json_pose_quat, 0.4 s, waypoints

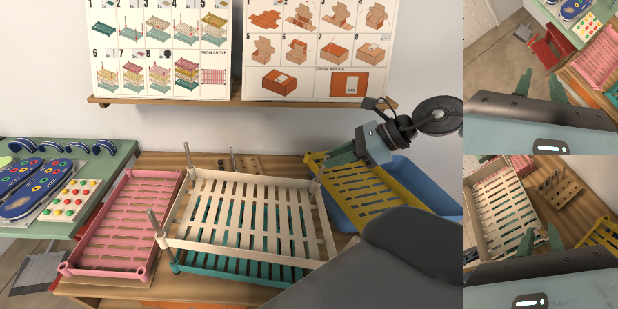R 378 -436 299, 52 43 -74, 63 -78 -1, 28. L 368 494 334, 61 4 -79, 8 -100 0, 35. Base. Head -27 40. Camera 160 -39 630, 68 -35 -64, -45 -89 0
{"right": {"position": [0.378, -0.436, 0.299], "rotation": [0.124, -0.879, -0.311, -0.340], "gripper": 0.028}, "left": {"position": [0.368, 0.494, 0.334], "rotation": [0.011, -0.947, -0.037, -0.320], "gripper": 0.035}, "base": [0.000, 0.000, 0.000], "head": [-0.471, 0.699]}

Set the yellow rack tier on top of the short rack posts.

{"right": {"position": [0.369, -0.443, 0.329], "rotation": [0.128, -0.879, -0.313, -0.337]}, "left": {"position": [0.367, 0.493, 0.333], "rotation": [0.014, -0.946, -0.035, -0.322]}, "base": [0.000, 0.000, 0.001], "head": [-0.469, 0.701]}
